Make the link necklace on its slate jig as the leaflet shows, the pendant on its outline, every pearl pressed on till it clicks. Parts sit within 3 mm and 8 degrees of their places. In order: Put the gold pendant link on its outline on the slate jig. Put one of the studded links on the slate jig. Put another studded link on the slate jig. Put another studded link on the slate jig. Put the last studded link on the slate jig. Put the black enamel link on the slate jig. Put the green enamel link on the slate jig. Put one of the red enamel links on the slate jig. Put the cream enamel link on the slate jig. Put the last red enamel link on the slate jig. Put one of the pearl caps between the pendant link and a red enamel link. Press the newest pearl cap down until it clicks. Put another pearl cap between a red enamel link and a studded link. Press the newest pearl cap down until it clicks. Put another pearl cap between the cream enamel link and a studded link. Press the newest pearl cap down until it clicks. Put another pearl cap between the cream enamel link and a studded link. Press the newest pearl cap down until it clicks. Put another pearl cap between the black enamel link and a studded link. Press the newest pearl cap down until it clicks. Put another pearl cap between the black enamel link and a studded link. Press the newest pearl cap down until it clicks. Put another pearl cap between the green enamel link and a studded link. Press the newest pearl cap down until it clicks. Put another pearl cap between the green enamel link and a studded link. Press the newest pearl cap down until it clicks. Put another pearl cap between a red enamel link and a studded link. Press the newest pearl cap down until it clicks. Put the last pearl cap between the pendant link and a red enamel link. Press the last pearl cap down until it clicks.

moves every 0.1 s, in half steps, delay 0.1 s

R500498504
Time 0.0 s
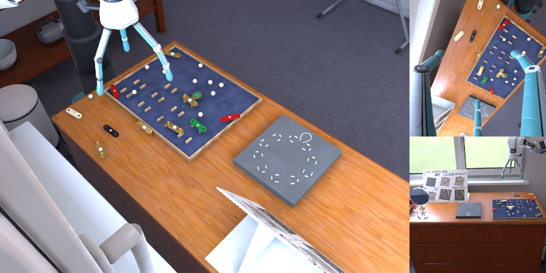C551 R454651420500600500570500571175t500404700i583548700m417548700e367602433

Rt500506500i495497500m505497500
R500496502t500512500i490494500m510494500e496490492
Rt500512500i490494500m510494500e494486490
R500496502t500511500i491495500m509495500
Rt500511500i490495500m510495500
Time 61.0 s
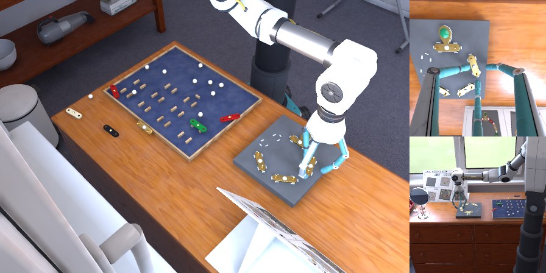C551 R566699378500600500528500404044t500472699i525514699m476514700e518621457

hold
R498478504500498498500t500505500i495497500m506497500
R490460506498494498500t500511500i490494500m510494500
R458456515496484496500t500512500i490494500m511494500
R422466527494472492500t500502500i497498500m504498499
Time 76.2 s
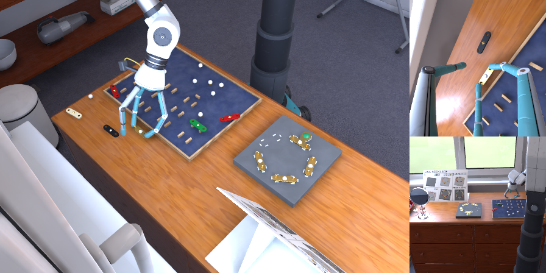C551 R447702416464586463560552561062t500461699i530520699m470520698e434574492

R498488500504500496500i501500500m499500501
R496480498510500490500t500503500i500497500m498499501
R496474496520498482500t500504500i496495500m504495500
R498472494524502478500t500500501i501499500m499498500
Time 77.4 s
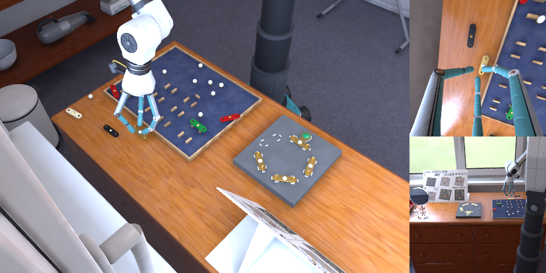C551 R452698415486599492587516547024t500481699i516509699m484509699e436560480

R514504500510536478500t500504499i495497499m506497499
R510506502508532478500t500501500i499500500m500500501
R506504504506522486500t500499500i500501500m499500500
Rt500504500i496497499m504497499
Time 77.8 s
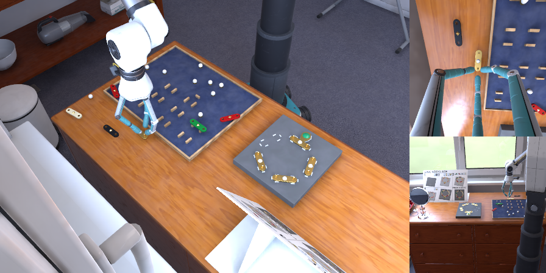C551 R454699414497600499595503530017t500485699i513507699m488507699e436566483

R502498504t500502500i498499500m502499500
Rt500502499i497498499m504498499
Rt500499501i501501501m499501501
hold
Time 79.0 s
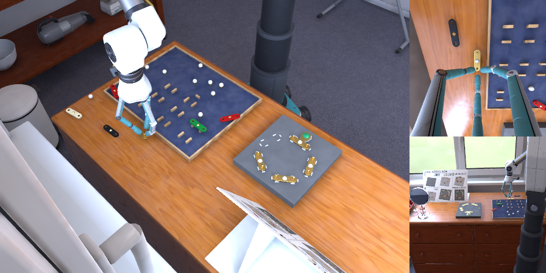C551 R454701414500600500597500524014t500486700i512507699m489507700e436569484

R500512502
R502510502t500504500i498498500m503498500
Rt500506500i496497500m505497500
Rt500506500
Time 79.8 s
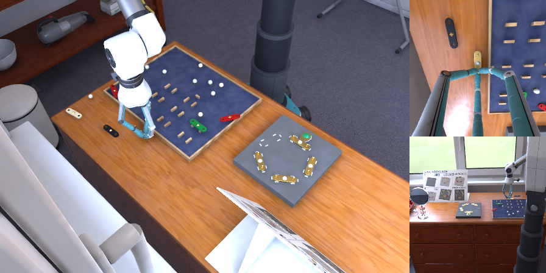C551 R454705414500600500597500523002t500494701i508504700m494504700e437574486

Rt500507496i490494495m510494495
R500494504i491494496
R500478502498502500500t500506498m509495496
R504460502498508500500
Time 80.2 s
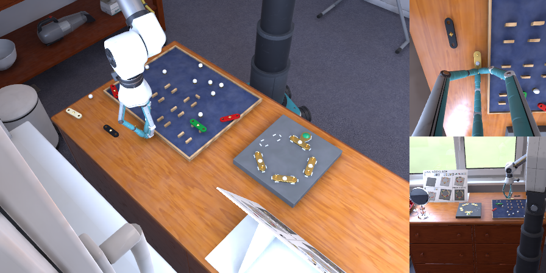C551 R454705415500600500597500523000t500495699i507504699m494503699e437574486

R522438500498526498500
R550428497498544496500i490495497
R580436493496558496500
R602452492496564496500e500506502
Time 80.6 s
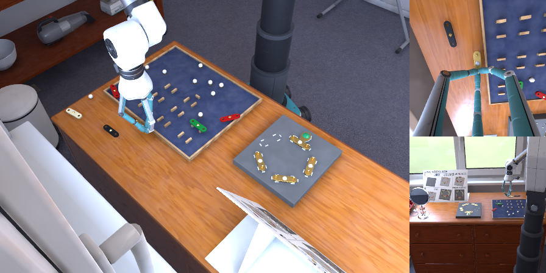C551 R457697414501600498599499510000t500495699i507504699m495503699e436561480

R612470492496570496500e493584538
R612482490494570496500
R614490488494572498500
R616494484494570500500
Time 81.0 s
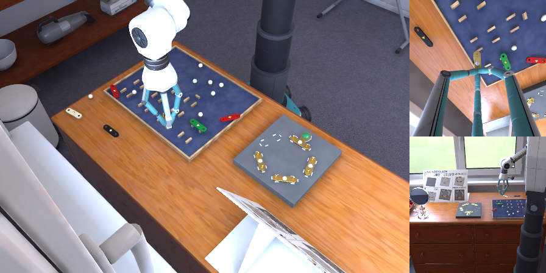C551 R474691412501600495596497471000t500495699i507504700m495503699e436567482

R616496482494570500500i491496496m509497497
R614496484492570500500
R614496484492572502500
R614498486492572502500
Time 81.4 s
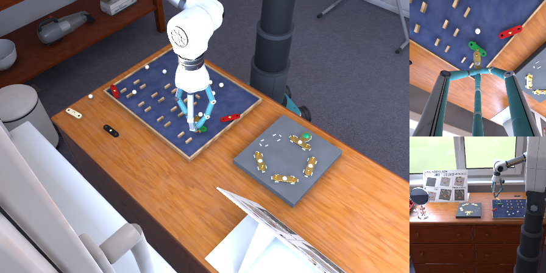C551 R493690408499600492576496435000t500495699i507504699m495503699e443590485

R616498486494570502500
R616498484494570502500
R620496484494570504500
R620496484494570504500
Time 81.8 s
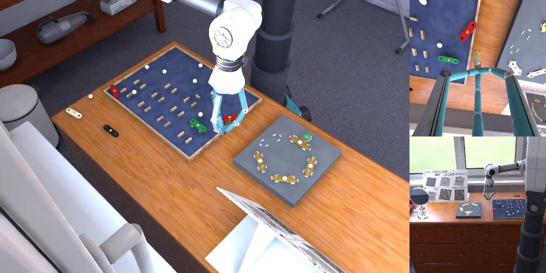C551 R512690405494599490543494410000t500495699i507504699m495504699e458610482

R614498484496564504500
R600502486496556504500
R572514491496538504500
R540522497498522502500
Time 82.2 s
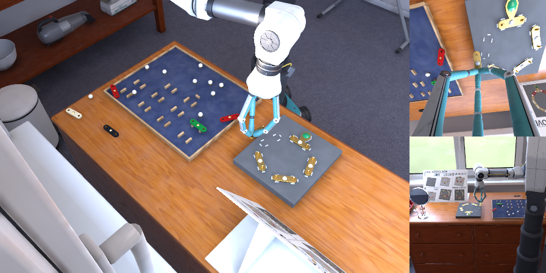C551 R531691402488599492506492400000t500495699i507504699m495504699e479623476

R516518500498510502500
R504510502
hold
hold
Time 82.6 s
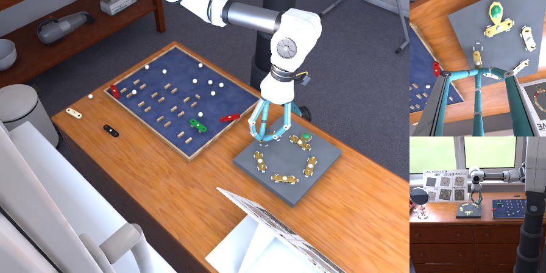C551 R536694401485599492496492400000t500495699i507504699m495504699e486626475

hold
hold
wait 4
R498508502502510490500
R496518502504518482500t500505499i490495496m510496496
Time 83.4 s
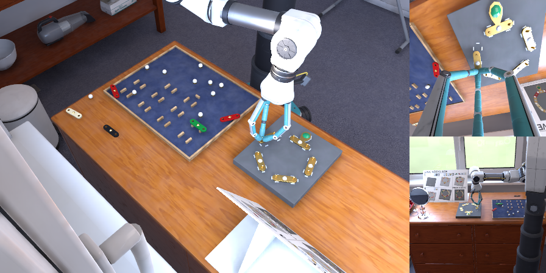C551 R536694401486599492495491400000t500495699i507504699m495504699e486626475

R496520504504518482500
R502514506502510488500
R510506508502504494500
R514502510
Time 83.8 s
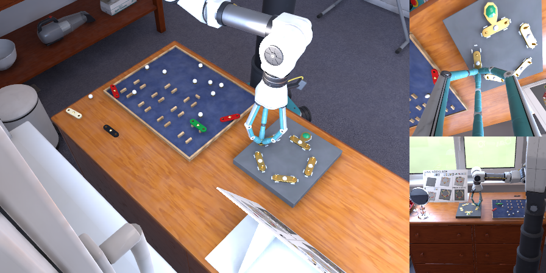C551 R537698402494600495486494401000t500495700i507504699m495504699e485627478

R514500508502500496500
R512500508502500494500
R506500504504500490500
R500502502506500488500
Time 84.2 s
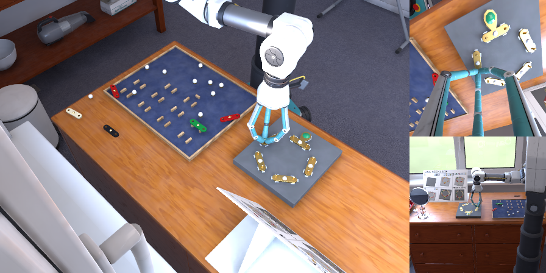C551 R539698403497600496486496401000t500495700i507504699m495504699e486628478

R496502500506500488500
R496502500506500490500t500503499i492496497m507496497
R498500502504500492500t500501499i497499499m502499499
R500500502t500499500i501500500m499500500
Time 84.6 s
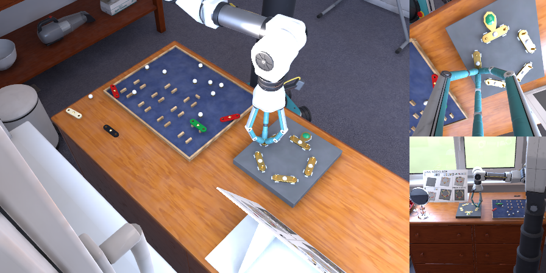C551 R539699403503600499486500401000t500495700i507504699m495504699e484628479

Rt500499500i501501500m499501500
Rt500498500i502501500m499501500
Rt500498500i503502500m499501500
Rt500494500i505503500m496503500
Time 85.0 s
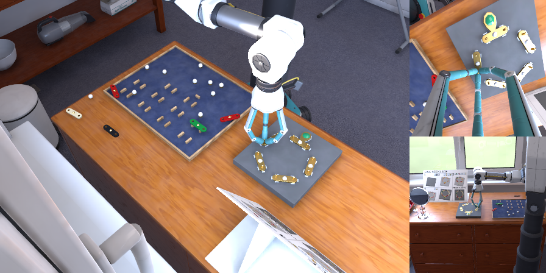C551 R539699403505600500486501401005t500492700i508505699m492505700e484627479

Ri506503501m495503500
Rm496502500
Ri501500500m499500500
Ri498499500m501499500
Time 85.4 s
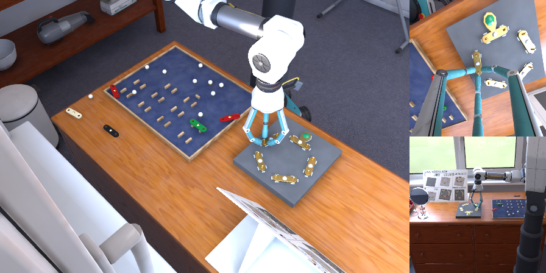C551 R539699403505600500486501401016t500487700i514508700m488508700e484627479

hold
Ri498499500
hold
hold
hold
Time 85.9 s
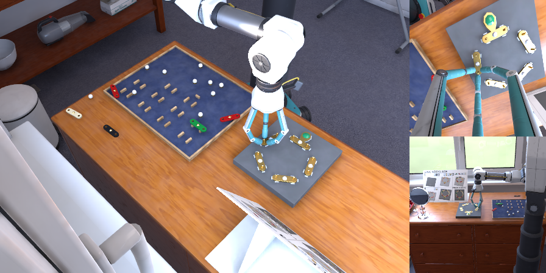C551 R539699403505600500486501401014t500487700i512507700m489507700e484627479

hold
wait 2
R504496504500500504500t500499500i501500500m499500500
R506494506500500506500t500493500i506503500m494503500
R508492508500500506500t500489500i509505500m490506500
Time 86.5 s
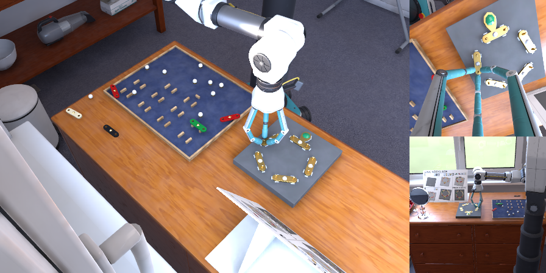C551 R539699403504600500486501401015t500486700i512507700m488507700e484627479

R506494508498500506500i508505500m492505500
R504500508
R504506506
R502508504500500502500
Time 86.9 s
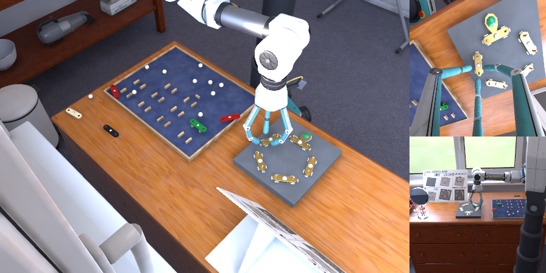C551 R539699404501600500486500401036t500476700i521512700m479512700e485628479

R502508504
R500504504
R498502508
hold
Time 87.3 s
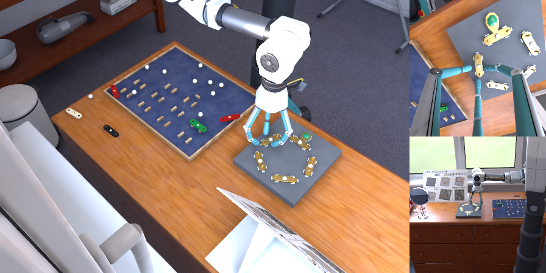C551 R539700404500600500486500401036t500476700i521512700m479512700e486628479

R496498508
hold
R500496506
R502490504
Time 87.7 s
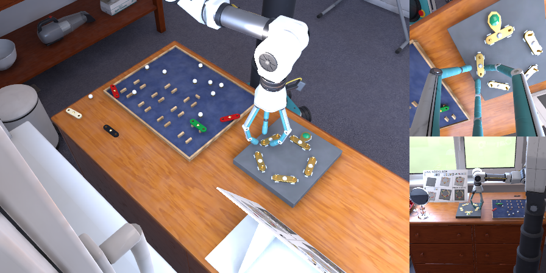C551 R539701405500600500486500401036t500476700i521512700m479512700e485628479

R502484502
R502484500
hold
hold
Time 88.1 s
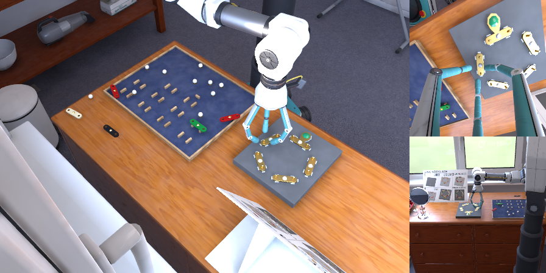C551 R539699405500600500486500401036t500476700i521512700m479512700e485628479

hold
R498476502
R488458504500502500500
R452454509500508500500
R414466515500512500500
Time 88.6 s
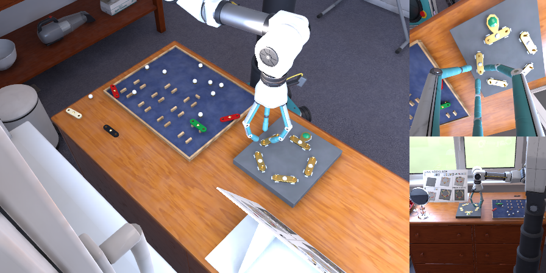C551 R539696405500600500485500401036t500476700i521512700m479512700e484627479

R384480520500516500500
R370490520500518500500
R366494520500518500500
R364496518500520500500
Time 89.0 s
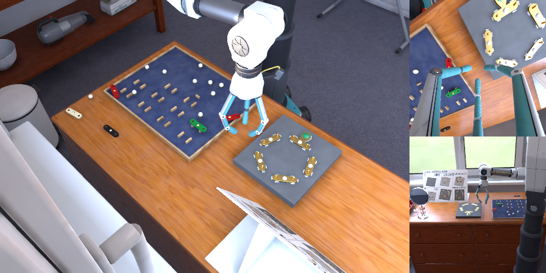C551 R521692407501600500477500403036t500476700i521512700m479512700e472624485

R364496520500520500500
R364498520500520502500
R364496520500520502500
R364498520500520502500
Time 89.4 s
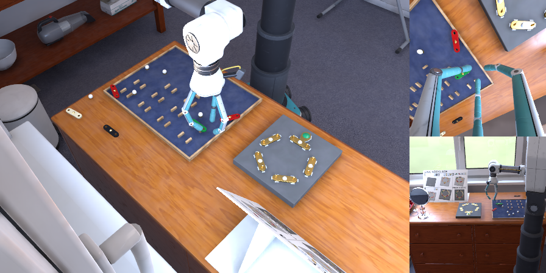C551 R498692410501600500466500406036t500476700i521512700m479512700e460618494

R364496520500520502500
R364498522500520500500
R364496520500522500500
R362498522500522502500
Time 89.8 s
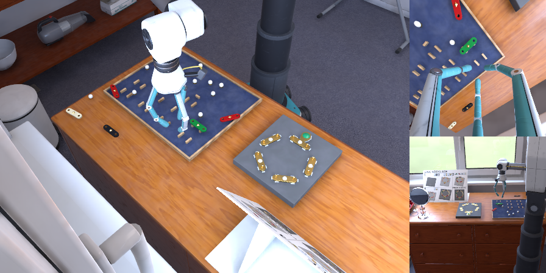C551 R475692413501600500455500411036t500476700i521512700m479512700e452613503

R362496520500520502500
R364498522500520502500
R364502520500518502500
R370510520500518502500e484478502
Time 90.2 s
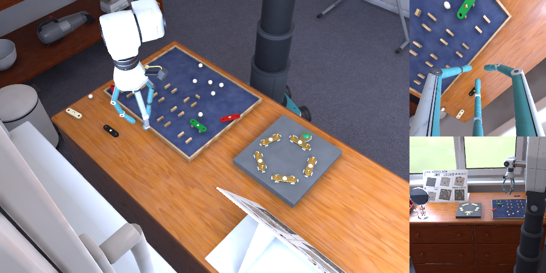C551 R451692416501600500444500417036t500476700i521512700m479512700e448609509

R386526518500516502500
R408542516500516502500
R440548511
R470544506500506502500
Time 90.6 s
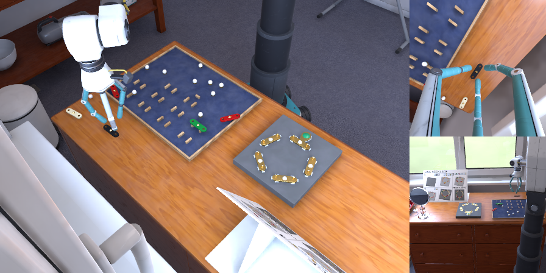C551 R432695419501600500437501422036t500476700i521512700m479512700e446607509

R490528504
hold
hold
hold
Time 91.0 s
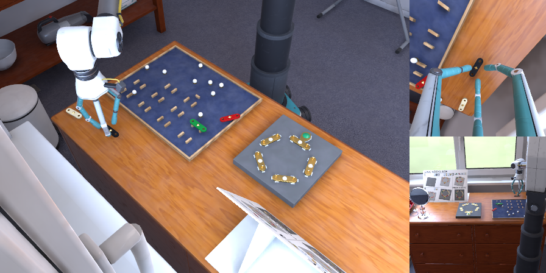C551 R426702420500600500434501425036t500476700i521512700m479512700e447608508

R502498502
hold
R502500502500502500500
R504506504
R506512504498502500500
R506514504
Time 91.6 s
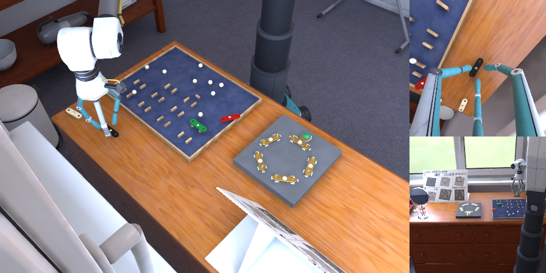C551 R426703420500600500433500425036t500476700i521512700m479512700e447608508

R504512502
R502510502
hold
hold
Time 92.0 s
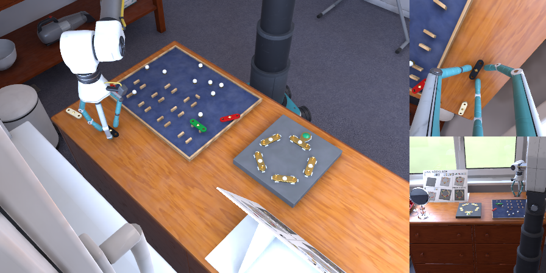C551 R427706420500600500433500426036t500476700i521512700m479512700e448610508

hold
Rt500504500i497498500m503498500
Rt500506500i495497500m505497500
Rt500506500
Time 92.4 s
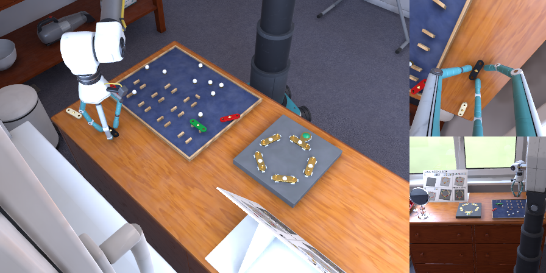C551 R427706420500600500433500426035t500477700i521512700m480512700e448610508

Rt500506500i495497500m505497500
Rt500501500i495497500m505497500
Ri495497500m505497500
Ri495496499m505496499
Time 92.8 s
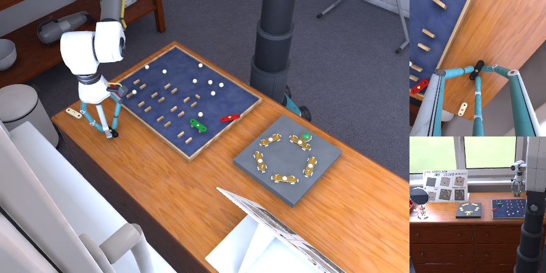C551 R427706420500600500433500426023t500482700i515509700m485509700e448610508

Ri495496499m505496499
Ri495496499m505496499
Ri495497500
Ri496497500m504497500
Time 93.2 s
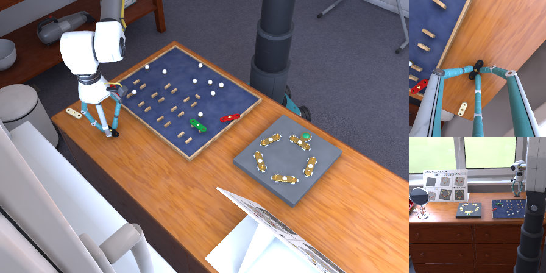C551 R427706420500600500433500426016t500480700i510506700m491506700e448610508

Ri495496500m504497500
Ri495496499m504496500
Ri494496499m505496499
Rt500503499i498497499m502498499
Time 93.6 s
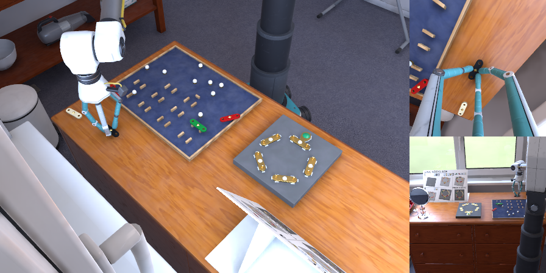C551 R427706420500600499433500426012t500480700i506505700m493505700e448610508

Rt500508497i493494496m507495496
Rt500510497i491493496m509493496
Ri491493496
R502498504t500507498i490493496m509494496
R502482504t500509498i489492495m511493495
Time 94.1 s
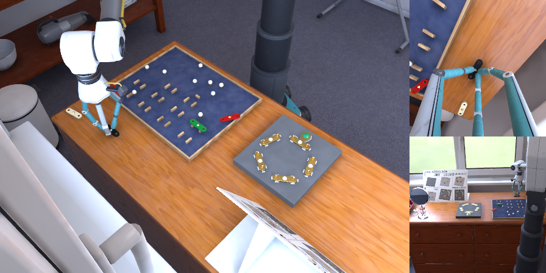C551 R427706420500600499433500426006t500484699i504504699m495504699e448610508

R506462502t500510497i488492494m512492494
R526438492t500511497i487491494m513492494
R552424481t500512496i485490493m514491493
R582430471
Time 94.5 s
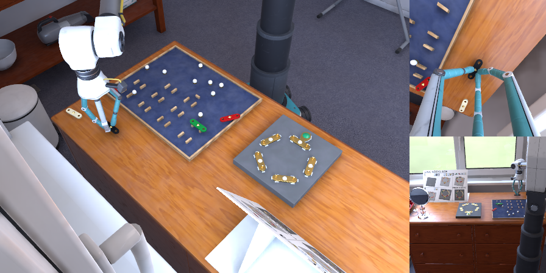C551 R427702420500600500433500426006t500483699i504504699m495504699e447609509

R603446462500502500500
R617466456
R623480454e523514448
R625490452e527516442
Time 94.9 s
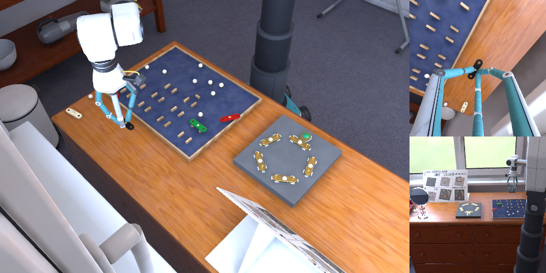C551 R443692413500600499433499426006t500483699i504503699m495503699e448609506

R625494452500502500500
R627496452
R625496454500502498500
R625496454
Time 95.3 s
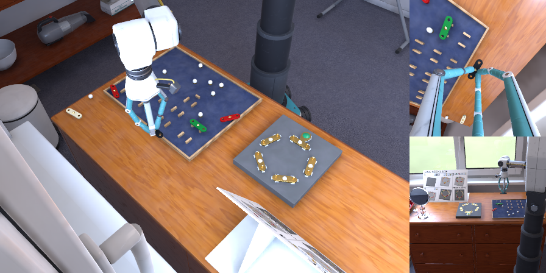C551 R464691405499600500432499427006t500483699i504503699m495503699e454613497

R625496454500502498500
R625496452
R627496452
R625496452
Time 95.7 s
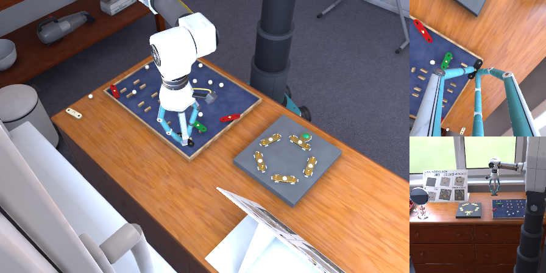C551 R486691396500600500431500427006t500483699i504503699m495503699e464618486

R625496454498502500500
R625494454
R625494454
R625496454
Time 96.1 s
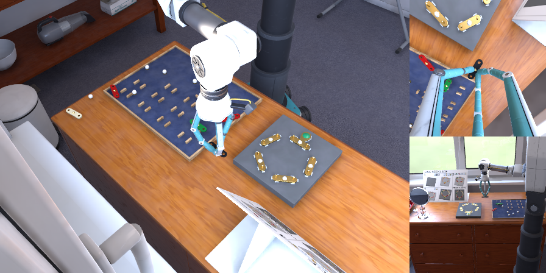C551 R507691388500600500431500428006t500483699i504503699m495503699e478622475

R623496454
R613498458498502500500
R599500464
R570510475
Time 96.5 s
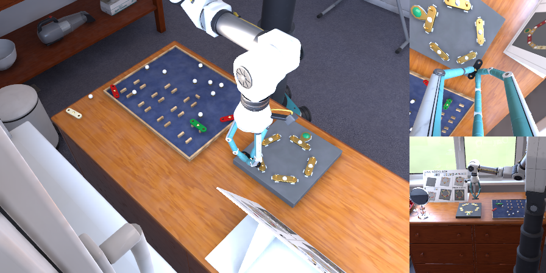C551 R528691380500600500430500428006t500483699i504503699m495503699e494623465

R542518487
R518516496
R506508500
hold
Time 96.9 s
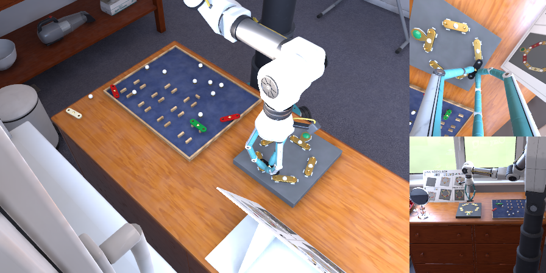C551 R537693376500600500430500429006t500483699i504503699m495503699e502622462

hold
hold
R500504506502500494500
R500510506504498490500
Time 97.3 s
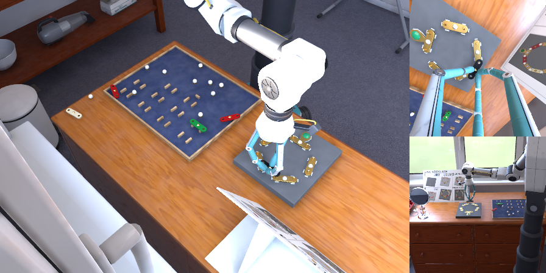C551 R537694376500600499430499429006t500483699i504503699m495503699e502623462

R500512506
R500510504
R502510504
R502510504
